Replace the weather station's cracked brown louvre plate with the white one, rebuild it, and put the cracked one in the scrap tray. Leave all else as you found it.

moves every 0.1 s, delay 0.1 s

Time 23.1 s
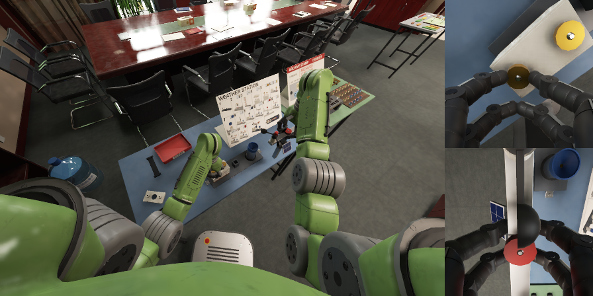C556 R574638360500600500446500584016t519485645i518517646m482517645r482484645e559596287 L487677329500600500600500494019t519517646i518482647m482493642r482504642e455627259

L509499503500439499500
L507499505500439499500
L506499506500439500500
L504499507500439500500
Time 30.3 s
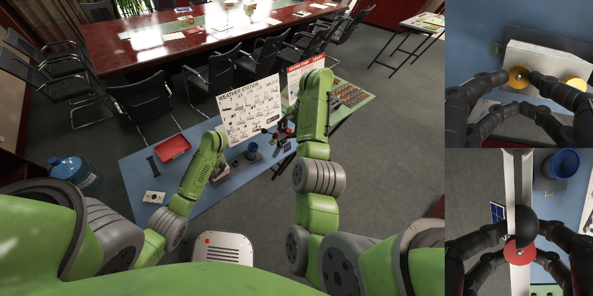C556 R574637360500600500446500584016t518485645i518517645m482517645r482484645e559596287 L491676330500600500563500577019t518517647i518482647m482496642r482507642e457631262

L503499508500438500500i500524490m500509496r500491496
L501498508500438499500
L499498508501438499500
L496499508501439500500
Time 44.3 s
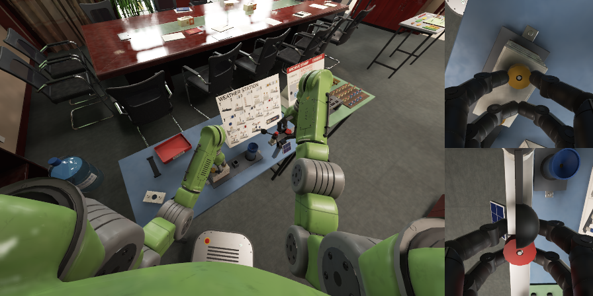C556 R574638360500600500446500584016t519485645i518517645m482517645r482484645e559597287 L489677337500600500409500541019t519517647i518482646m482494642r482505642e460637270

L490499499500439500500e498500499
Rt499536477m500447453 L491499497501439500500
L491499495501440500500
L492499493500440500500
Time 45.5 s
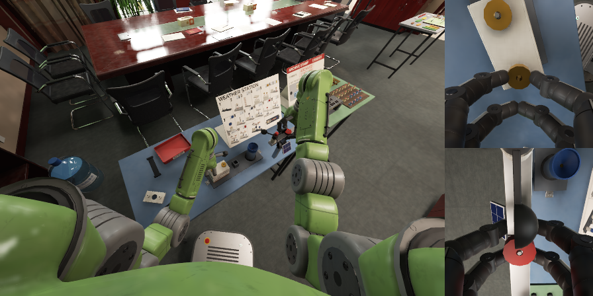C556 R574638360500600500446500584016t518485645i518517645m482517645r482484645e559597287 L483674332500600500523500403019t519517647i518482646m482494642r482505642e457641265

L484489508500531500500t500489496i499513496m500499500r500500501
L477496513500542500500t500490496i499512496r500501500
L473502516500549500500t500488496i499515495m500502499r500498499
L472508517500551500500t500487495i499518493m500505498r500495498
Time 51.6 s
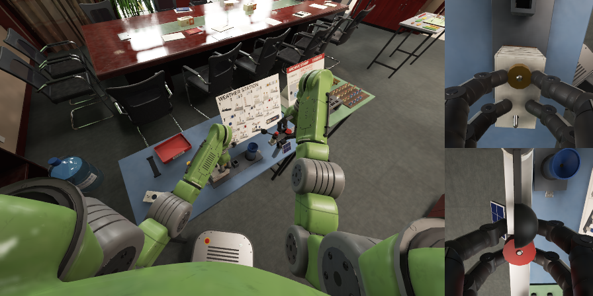C556 R574638360500600500446500584016t519485645i518517645m482517645r482484645e559597287 L497678339500600500563500422021t518518647i518482647m482487645r482513645e461620270

L507499494500444500500r500485493
L509499496500439500500t500482493i500525489m500511495r500489495
L509499498500438500500t500483493
L509499500500438500500
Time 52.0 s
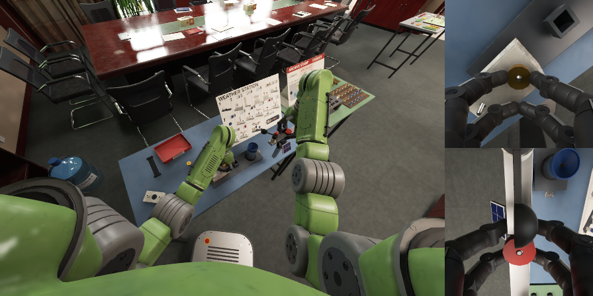C556 R574638360500600500446500584016t519485645i518517645m482517645r482484645e559597287 L500678337500600500600500491019t518517647i518482647m482495642r482506642e462624270

L509499502500438500500
L508499504500438500500
L506499506500438500500
L505499507500438500500
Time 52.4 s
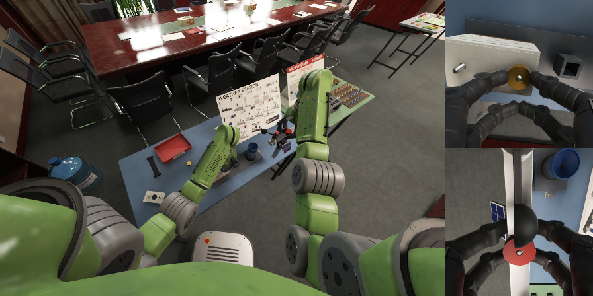C556 R574638360500600500446500584016t519485645i518517645m482517645r482484645e559597287 L504678339500600500569500572019t518517647i518482647m482495642r482506642e465628273

L503499508500438500500
L500499508500438500500
L498499509500438500500
L496499508500438500500
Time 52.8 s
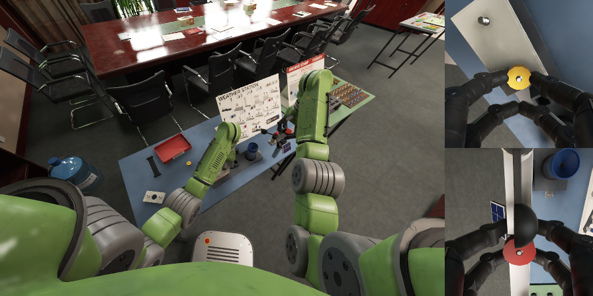C556 R574638360500600500446500584016t519485645i518517645m482517645r482484645e558597287 L505678342500600500487500599019t518517647i518482647m482495642r482506642e467631276

L494498507500438500500
L493499506500438500500
L491499505500438500500
L490499502500438500500
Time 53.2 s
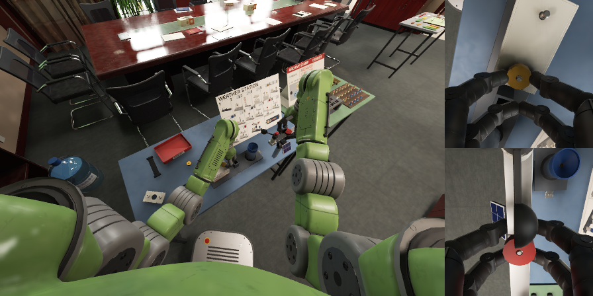C556 R574638360500600500446500584016t519485645i518517645m482517645r482484645e559597287 L503678346501600500414501551019t518517647i518482647m482495642r482506642e467634279

L490499500500438500500
L490499498500438500500
L490499496500438500500
L491499494499438500500
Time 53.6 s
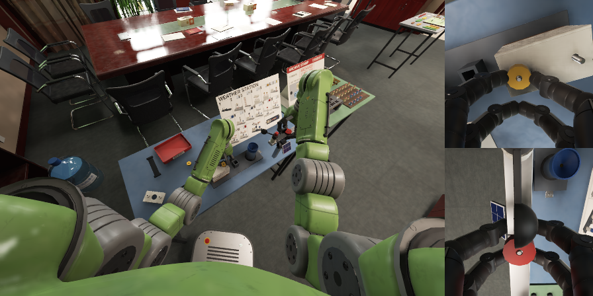C556 R574638360500600500446500584016t519485645i518517645m482517645r482484645e559597287 L499678346501600500406501465019t518517647i518482647m482495642r482506642e466637280

L492499493499440500500t500487495i500519492m500508496r500492496
L494499493500448500500t500496499i500507498m500503499r500497499e497502497
L496499493500460501500t500501500i500499500m500499500r500501500e498498495
L498499495500477500500t500501500m500499500r500501500
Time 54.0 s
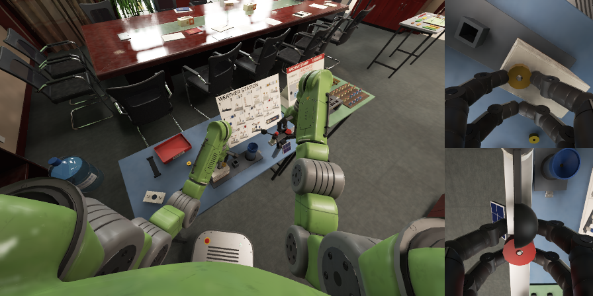C556 R574639360500600500446500584016t519485645i518517645m482517645r482484645e558598287 L496678344501600500460500408021t518518647i518482647m482494643r482506643e464641278

L499499498500494500500t500501500i500498500m500498500r500502500
L500499502500513500500t500502500i500498500m500498500r500502500
L501499504500530500500t500505500i500495500m500492501r500508501
L503500505500546500500t500506499i500496499m500488502r500511502
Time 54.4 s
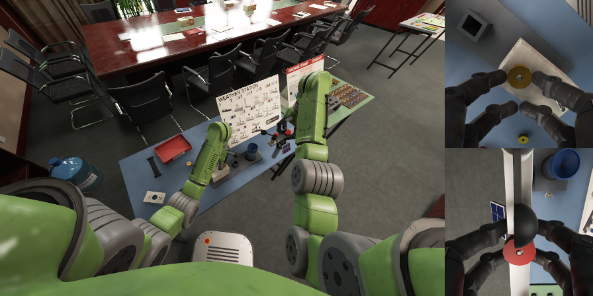C556 R574639360500600500446500584016t519485645i518517645m482517645r482484645e559598287 L496679344500600500460500408026t518521647i518479647m482492643r482509643e464640277

L505500505500557500500t500503500i500498500m500488503r500511503
L508499504500561499500t500499500r500508503
L509498503500561499500t500498500m500495502r500505502
L509499501501562500500i500501500m500497501r500503501
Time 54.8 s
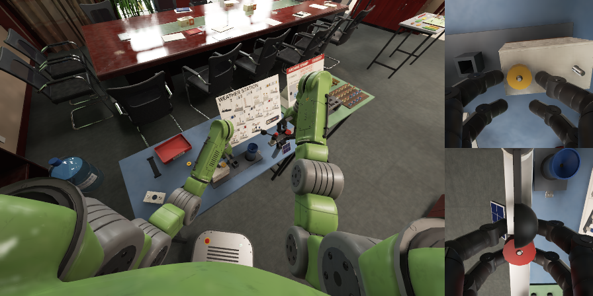C556 R574639360500600500446500584016t519485645i518517645m482517645r482484645e558598287 L499679346500600499406500466032t518524647i518476647m482479646r482521646e465637279

L509499498501562500500
L509499496500562499500
L508499494500562499500r500501500
L506499492501562500500
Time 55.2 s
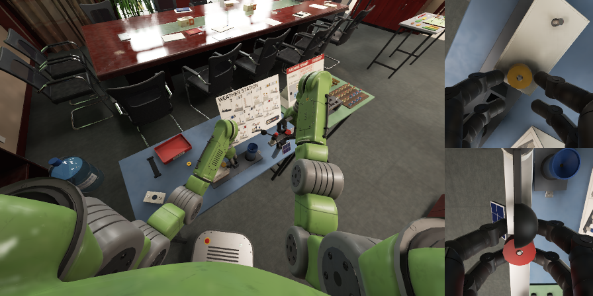C556 R574639360500600500446500584016t519485645i518517645m482517645r482484645e558598287 L503679346500600499415501552031t518523647i518476647m482477647r482523647e467634280

L505499491501561500500
Rm500448454 L503499490500561500500
L501499489500562500500
L499499489500562499500
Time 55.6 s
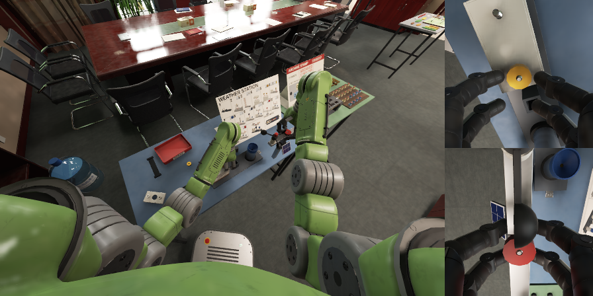C556 R574639360500600500446500584016t519485645i518517645m482517645r482484645e558598287 L505679343500600500476500597031t518523647i518476647m482477647r482523647e467632277

L497499489500562499500
L494499490500562500500
L493500491501562500500
L491500493500562500500
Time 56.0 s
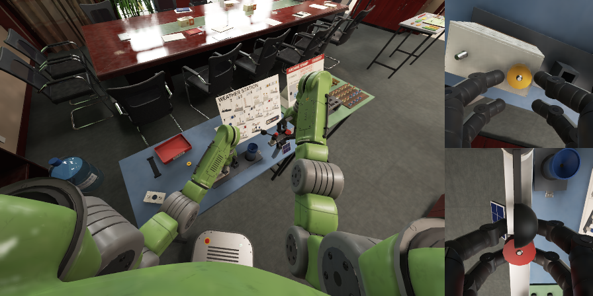C556 R574639360500600500446500584016t519485646i518517645m482516645r482484645e558598287 L504679338500600500570500572031t518523647i518476647m482477647r482523647e465629273

L490499495500562500500
L489499497500562500500
L489499499500561500500
L490499502500561500500
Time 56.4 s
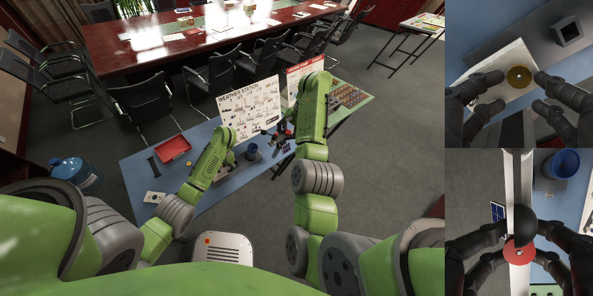C556 R574639360500600500446500584016t519485646i518517645m482516645r482484645e559598287 L500679337500600500600500490031t518523647i518476647m482477647r482523647e463626270

L491499504500560499500t500497500i500504500m500503500r500497500
L492500504500552499500t500495500i500506500m500505500r500495500
L494500503501541500500t500495500i500506500r500495500
L497499501501523500500t500499500i500506500m500505500r500495500
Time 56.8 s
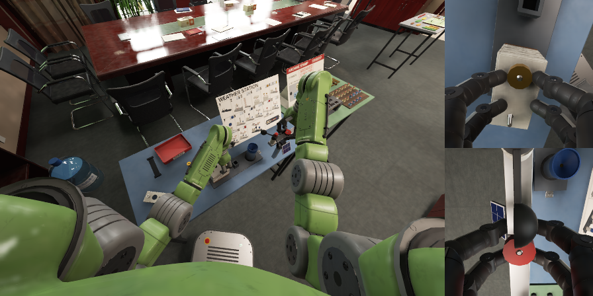C556 R574639360500600500446500584016t519485646i518517645m482516645r482484645e559598287 L497679339501600500563499422025t518521647i518480647m482480647r482520647e461622270

L499499500500508500500t500497499i500505498m500503499r500497499
Lt500491497i500514495m500511496r500489496
L500499499500500500500t500485494i500522490m500518492r500482492
L500499498500498500500t500483493i500524489m500519491r500481491
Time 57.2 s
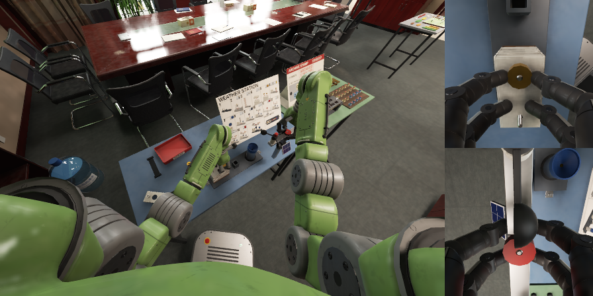C556 R574639360500600500446500584016t519485646i518517645m482516645r482484645e559598287 L496679339500600500551499414021t518519647i518482647m482488644r482512644e461622270

L501499497500485500500t500483493i500525489m500513494r500487494
L503498495500470500500m500510496
L506498494501455500500r500490496
L508498494501445500500
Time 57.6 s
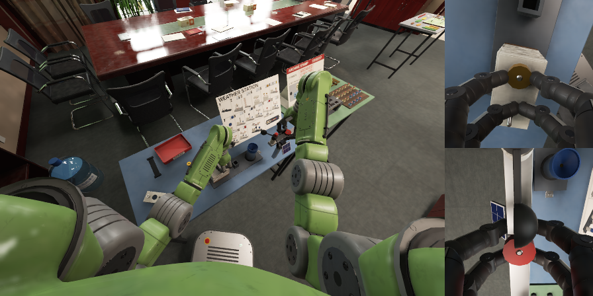C556 R574639360500600500446500584016t519485646i518517645m482516645r482484645e559598287 L497679338500600499574500433020t518518646i518482647m482494642r482506642e461623270

L509498496500440500500
L509498498500438500500
L509498500500438500500
L509499502500438500500
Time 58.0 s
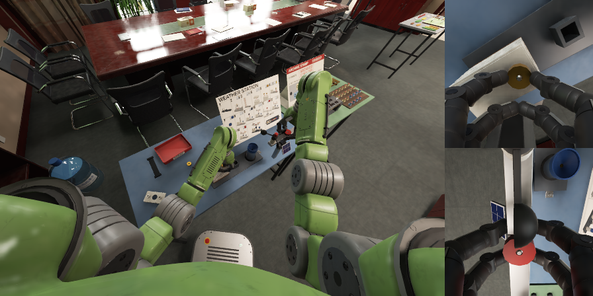C556 R574639360500600500446500584016t519485646i518517645m482516645r482484645e559598287 L501679337500600500599500513019t518518646i518482647m482494642r482506642e463626270

L508499504500439500500
L507498505501439500500
L505498507501439500500
L503498508500439500500
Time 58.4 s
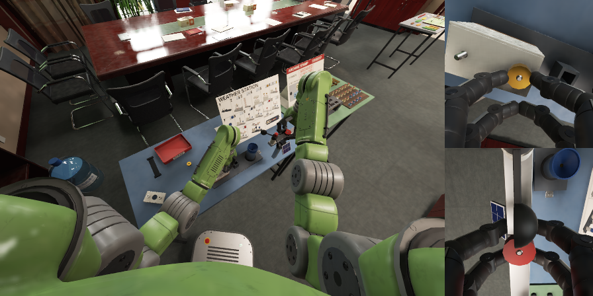C556 R574639360500600500446500584016t519485646i518517645m482516645r482484645e559598287 L505679339500600500553500585019t518518646i518482647m482494642r482506642e465630273

L501498509500439500500
L499498509500438500500
L496498508501438500500
L494498507501439500500
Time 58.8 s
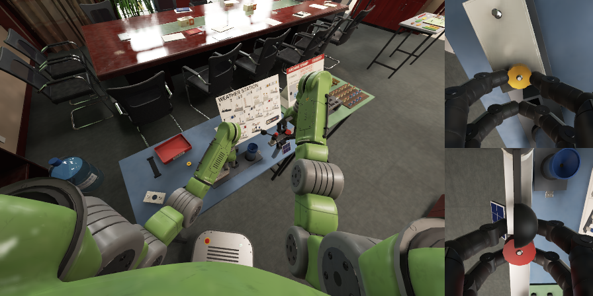C556 R574639360500600500446500584016t519485646i518517645m482516645r482484645e558598287 L505679343500600500467500594019t518518646i518482647m482494642r482506642e467633277

L493498506500439500500
L491499505500439500500
L490498502500439500500
L490498500500439500500
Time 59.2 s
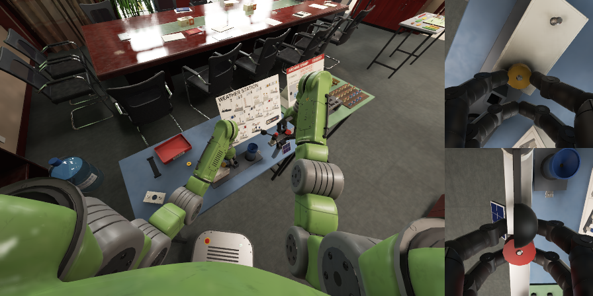C556 R574639360500600500446500584016t519485646i518517645m482516645r482484645e558598287 L503679346500600500410500545019t518518646i518482647m482494642r482506642e467636279

L490499498500439500500
L490498496500439500500
L491498494500438500500
L492498492499438500500
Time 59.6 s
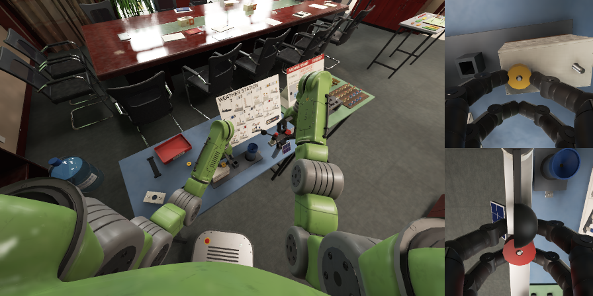C556 R574639360500600500446500584016t519485646i518517645m482516645r482484645e559598286 L498679346500600501414500449019t518518646i518482647m482494642r482506642e466639279

L494498491499439500500
L496499490500441500500t501488495i500519492m500508496r500492496
L498498491500449500500t500496499i500507498m500503499r500497499
Rt499537476i500447452m500448455r500551458 L499498492500460500500t500501500i500499500m500499500r500501500
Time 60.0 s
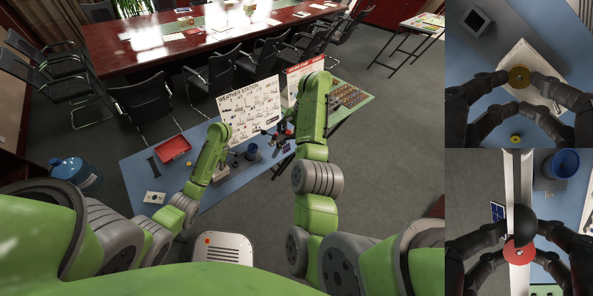C556 R574639360500600500446500584016t519485646i518517645m482516645r482484645e559598287 L496679342500600500483500401020t518518646i518482647m482494642r482506642e464642277

L500499495500477500500t500501500i500499500m500499500r500501500
L500499498500494500500t500502500i500499500m500498500r500502500
L499499502500514500500t500502500i500499500m500498500r500502500
L499499504500530500500t500505499i500496499m500493501r500507501
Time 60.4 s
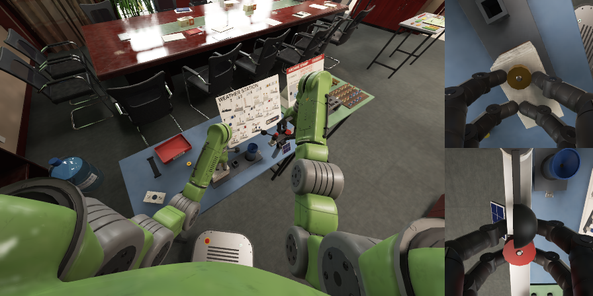C556 R574639360500600500446500584016t518484645i518517645m482517645r482484645e558598287 L496678341500600500508500400025t518521647i518480647m482492643r482508643e464643276

L500499506500546500500i500497499m500489502r500511502
L502500507500556500500t500501500m500488503r500511503
L504500507500561499500m500491503r500509503
L506499506500561499500m500494502
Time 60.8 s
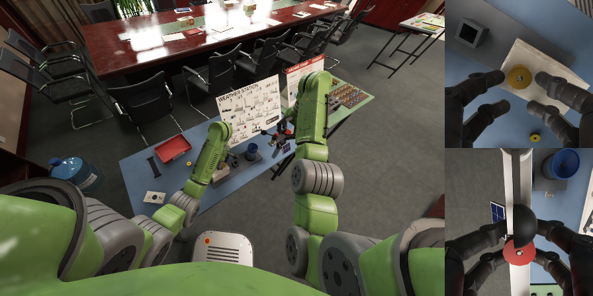C556 R574639360500600500446500584016t518484645i518517645m482517645r482484645e559598287 L497678344500600500443500418031t518524646i518477646m482481645r482519645e465641278

L508498504500562500500r500503501
L509498502501562500500
L509499500501561500500r500501500
L509500498500561500500r500501500
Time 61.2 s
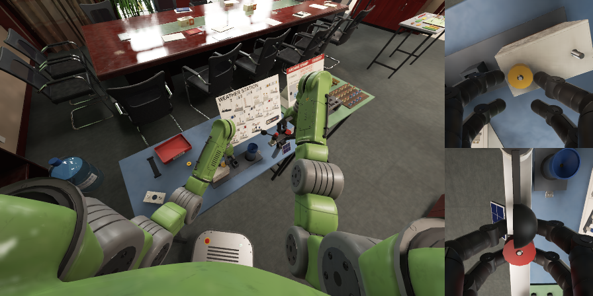C556 R574639360500600500446500584016t518484645i518517645m482517645r482484645e558598287 L500678346500600500402500482031t518523646i518477646m482477646r482522647e466638280

L508499496500562500500
L507499494500562500500
L506499491500561500500
L505499490500562499500
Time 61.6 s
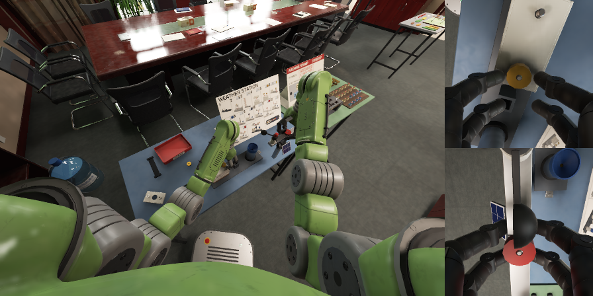C556 R574639360500600500446500584016t518484645i518517645m482517645r482484645e558598287 L504678345500600500432500574031t518523646i518477646m482477646r482523647e467635280

L503499490500562499500
L501499489500561500500
L498499489500561500500
L496499489500562500500
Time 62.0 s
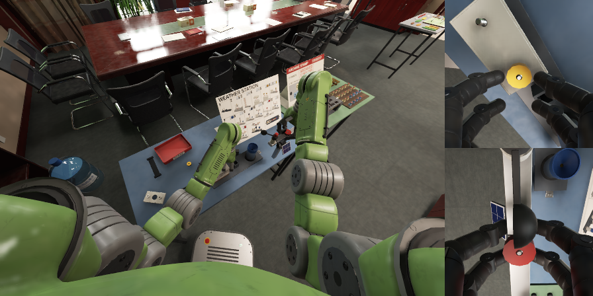C556 R574639360500600500446500584016t518484645i518517645m482517645r482484645e558598287 L505678342500600500504500600031t518523646i518477646m482477646r482523647e467633277

L494499491500562500500
L492500492500562500500
L491500493500562499500
L490499495500561500500
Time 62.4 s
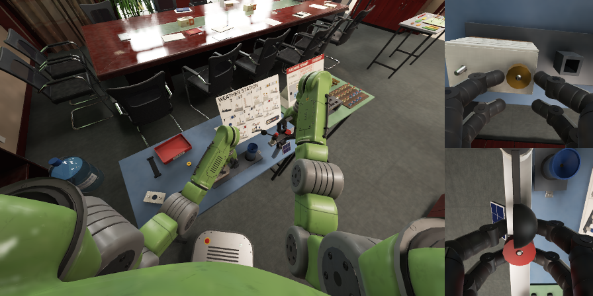C556 R574639360500600500446500584016t518484645i518517645m482517645r482484645e558598287 L503678338500600500580500560031t518523646i518477646m482477646r482523647e465630273

L489499498500561500500
L489499500500561500500
L490500502500562500500
L491499503500561500500t500498500i500502500m500502500r500497500
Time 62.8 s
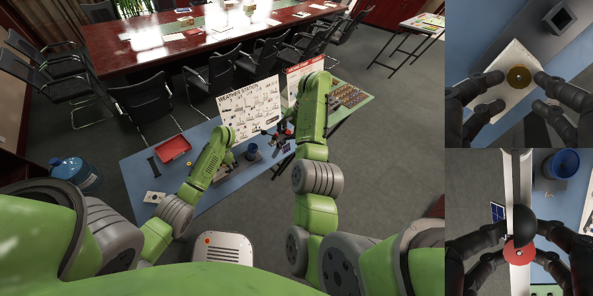C556 R574639360500600500446500584016t518484645i518517645m482517645r482484645e559598287 L499678337500600500594500465031t518523646i518477646m482477646r482523647e462627270

L493499504500552500500t500495500i500504500m500505500r500495500
L495499504500540500500i500504500r500495500
L497500502500523500500t500495500i500504500m500505500r500495500
Lt501500500i500504500m500504500r500496500
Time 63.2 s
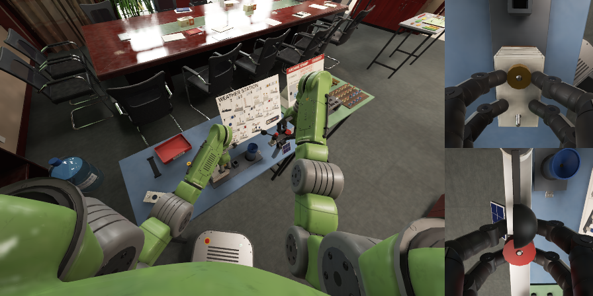C556 R574639360500600500446500584016t518484645i518517645m482517645r482484645e559598287 L497678339500600500550500413024t518519647i518480646m482481646r482519647e462623271

Lt500497499i500504499m500503499r500496499
Lt500491497i500512496m500511496r500489496
L499499498500497500500t500485494i500520492m500518492r500482492
L500499497500485500500t500484493i500522490m500518491r500482491
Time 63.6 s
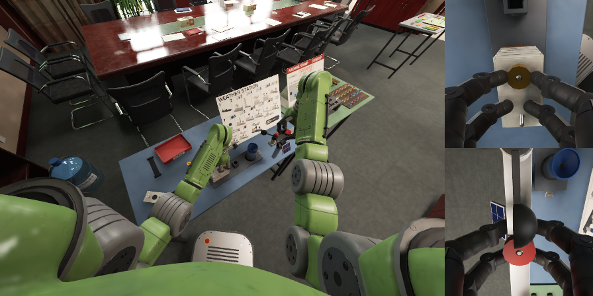C556 R574639360500600500446500584016t518484645i518517645m482517645r482484645e559598287 L496678339500600500548500412021t518518647i518481646m482489644r482511644e462623271

L502499495501470499500t500482493i500524490m500513494r500487494
L505499494501454499500
L507499494500444500500
L508499495500439500500
